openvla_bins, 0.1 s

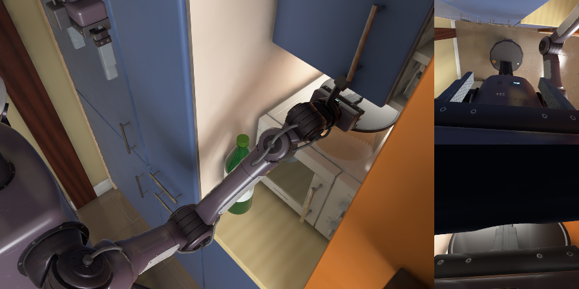R 339 -112 877, 75 -32 59, 64 60 -49, 0. L -225 -162 661, 0 64 77, 66 58 -48, 110. Camera 1040, 0 -64 -77

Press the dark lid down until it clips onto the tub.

129 130 130 127 126 128 0 128 128 128 128 128 128 255
